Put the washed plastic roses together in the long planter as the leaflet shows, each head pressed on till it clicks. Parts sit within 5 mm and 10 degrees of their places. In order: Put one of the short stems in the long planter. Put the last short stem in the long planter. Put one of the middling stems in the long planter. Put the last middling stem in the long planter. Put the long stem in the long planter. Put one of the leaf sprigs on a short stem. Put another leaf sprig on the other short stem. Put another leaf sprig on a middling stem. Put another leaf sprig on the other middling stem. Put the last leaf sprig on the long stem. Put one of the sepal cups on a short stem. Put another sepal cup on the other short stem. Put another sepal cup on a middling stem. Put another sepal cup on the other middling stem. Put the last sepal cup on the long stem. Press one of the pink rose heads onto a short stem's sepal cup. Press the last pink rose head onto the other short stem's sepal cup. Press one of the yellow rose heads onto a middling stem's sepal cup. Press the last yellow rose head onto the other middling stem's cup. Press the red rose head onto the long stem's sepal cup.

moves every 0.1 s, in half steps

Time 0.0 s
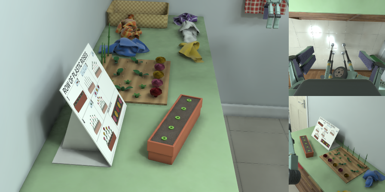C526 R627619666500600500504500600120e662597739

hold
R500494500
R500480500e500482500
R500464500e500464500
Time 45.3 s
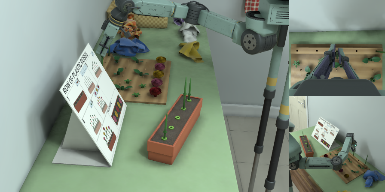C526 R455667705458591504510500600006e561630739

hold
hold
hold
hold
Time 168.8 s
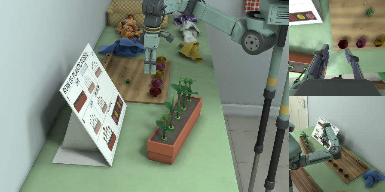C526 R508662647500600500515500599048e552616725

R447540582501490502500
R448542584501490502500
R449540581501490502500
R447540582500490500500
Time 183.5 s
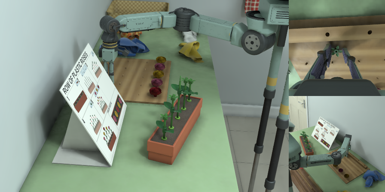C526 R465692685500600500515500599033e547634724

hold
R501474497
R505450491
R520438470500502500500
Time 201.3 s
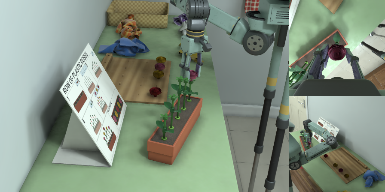C526 R547654614500600500584500555048e543604703

hold
R500500500500500500507
hold
hold
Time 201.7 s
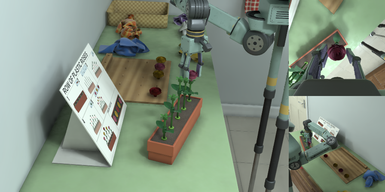C526 R547654614500600500584500555057e543605703

hold
hold
hold
R500474500
R499450503500500500506
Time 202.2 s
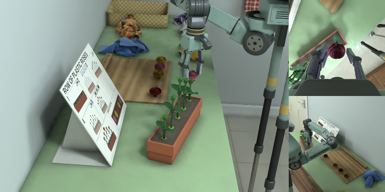C526 R547650614500600500584500555057e544604703

R496438517500496500500
R491444536502490499500
R483478563500484500500
R480516584500480500500
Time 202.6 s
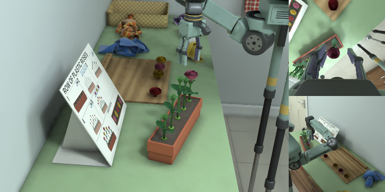C526 R544642624499600500579501562063e547603710

R478534593502478499500
R478538595502478499500e546530587
R477538596500478500500e568508591
R477536598500476500500e574506586
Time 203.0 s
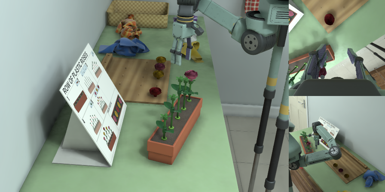C526 R540650645500600499567501574063e557610729

R478536595502476499500e571508573
R477538596502478499500e571516568
R478536593500478500500e565526558
R477536596501478502500e574514554
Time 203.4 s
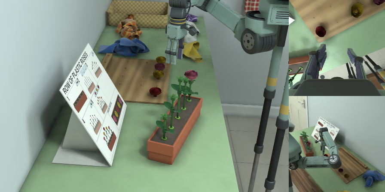C526 R535658666500600499553501585063e572614744

R478536595503478501500e569518547
R478534593502476499500e566516540
R476536594500476500500e567506533
R477536598501478502500
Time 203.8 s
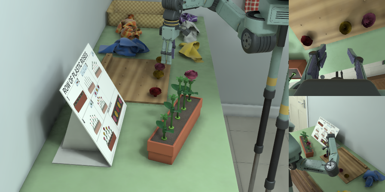C526 R530666687500600499537500593063e588617753

R478534595503478501500
R478536593502478499500
R477536592500478500500
R478534589501478502500
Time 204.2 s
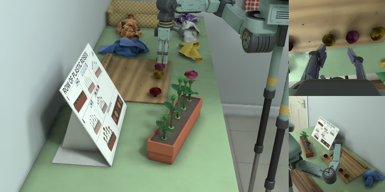C526 R525674708500600499521501598063e598626758

R481530579503480501500
R484526567503484501500
R488518546501488502500
R492510527
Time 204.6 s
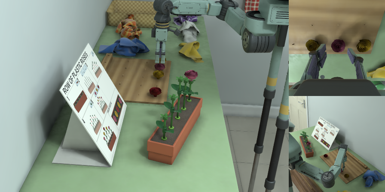C526 R523679720500600499510501599063e603631760

R496504512502498499500
R500502504
R500500500
hold
hold
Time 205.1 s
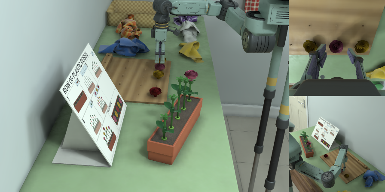C526 R522680722500600500510500599063e603631760

R499514498
R501532497
R501542497
R500542500
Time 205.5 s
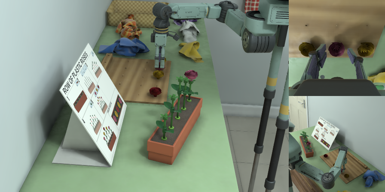C526 R522686721501600500510500599063e603634760

R500532500
R500522500
R500510500
hold
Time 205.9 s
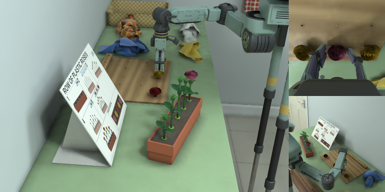C526 R522690721500600500510500599063e603636760

hold
R500500500501500502460
R500500500500500500460
R500500500500500500460
R500500500500500500460
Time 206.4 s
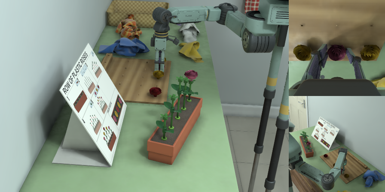C526 R522690721500600500510500599052e603636760

R500500500500500500460
R500500500500500500490
R500500500500500500490
R500500500500500500490
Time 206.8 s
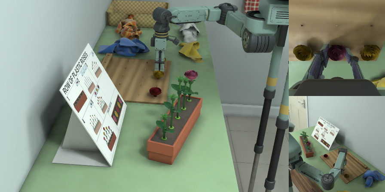C526 R522690721500600500510500599046e603636760

hold
hold
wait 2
R500476500
R500452494
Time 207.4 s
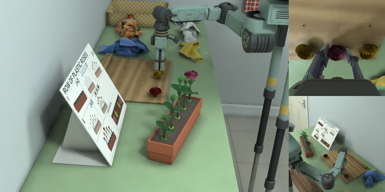C526 R522687721500600500510500599046e603635760

R494440470500498500500
R487442443500496500500
R481456417500494500500
R478468399500494500500
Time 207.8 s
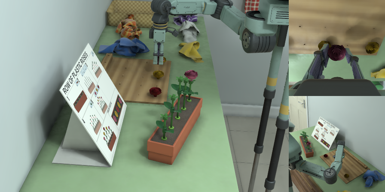C526 R519676707500600501507499600046e595628758

R478476394499494498500
R478476392498494501500
R478476392498494501500
R478476392498494501500
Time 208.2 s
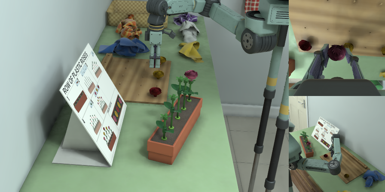C526 R514671684500600500502500600046e578623750

R478478394500494500500
R478478394500492500500
R480476394498492501500
R484476392498494501500
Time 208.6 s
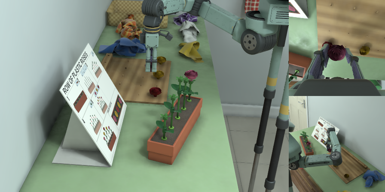C526 R509666660500600500497500600046e561618736

R486476391498494501500
R488476391498494501500
R490476392498494501500
R493476393501494502500
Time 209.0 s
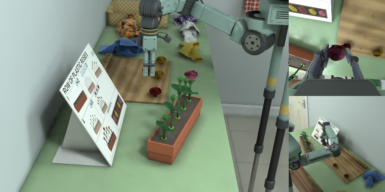C526 R507660636501600500493500600046e548614719

R495476392501494502500
R497476391498494501500
R500476394498494501500
R504476393498492501500
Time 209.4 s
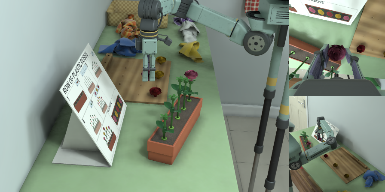C526 R506655613501600500488500599046e539610698

R505476392498492501500
R507476391499494503500
R508476393499494503500
R512476391498494501500
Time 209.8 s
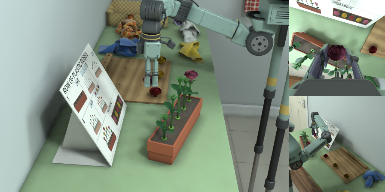C526 R508650592500600500484500599046e536608675

R512476391498494501500
R512476391499494503500
R512478393501494502500
R513478395501494502500
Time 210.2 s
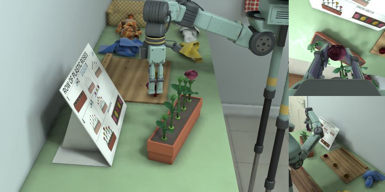C526 R511644565501600501479499598046e539606650

R511478394499494503500
R511484396498494501500
R509508412499494503500
R507534437499496503500
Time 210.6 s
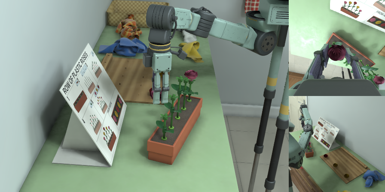C526 R514644544500600501474499597046e551607623

R500538468
R498532490
R497518499
hold
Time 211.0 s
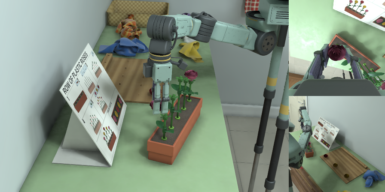C526 R513649542500600500474500597046e552611620

hold
hold
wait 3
R508502503
R518502506
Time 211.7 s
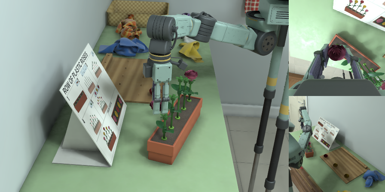C526 R514649542500600500474500597046e552611621

R525502507
R525504507
R520504507
R515502505
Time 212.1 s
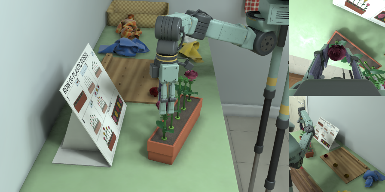C526 R519650544500600500474500597046e548610626

R507502501
R500506500
R500508500
R500508500
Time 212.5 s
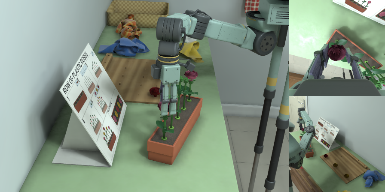C526 R520651544500600500474500597046e548611627

R500506500
R500506500
hold
hold
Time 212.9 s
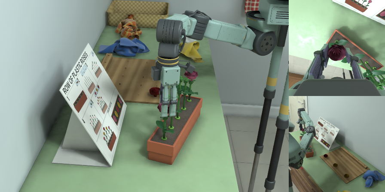C526 R520652544500600500474500597046e547611627

R500500500
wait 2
R500506500
R500510500
R500514500
R500516500
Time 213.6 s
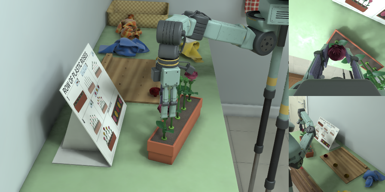C526 R520653544500600500474500597046e547612628

R500522500
R499524498
R497524499
R497522499
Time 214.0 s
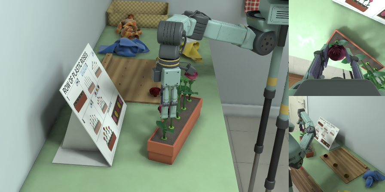C526 R520654544500600500474500597046e547612628

R497514499
R497506499
R500496500
R500488500
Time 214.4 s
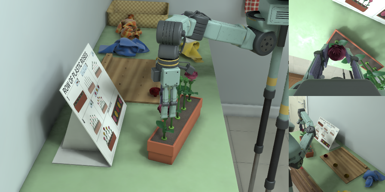C526 R520653544500600500474500597046e547612628

R500482500
R500482500
R500488500
R500494500
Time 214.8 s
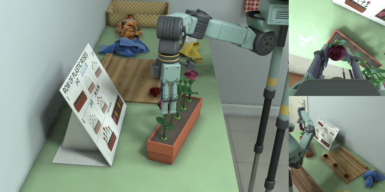C526 R520650544500600500474500597046e548610627

hold
hold
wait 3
R500506500
R500512500
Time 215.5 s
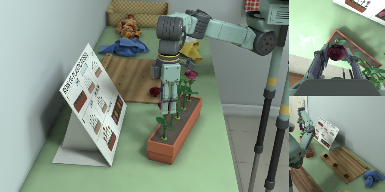C526 R520651544500600500474500597046e548610627

R500516500
R500516500
R500512500
R500506500498498501510
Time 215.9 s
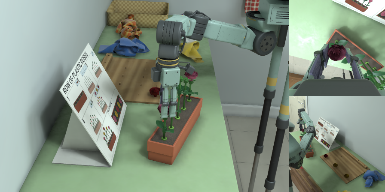C526 R520654544500600500474500597046e547612628

R500502500498500501504
R500502500500500500500
hold
R502500499500500500507
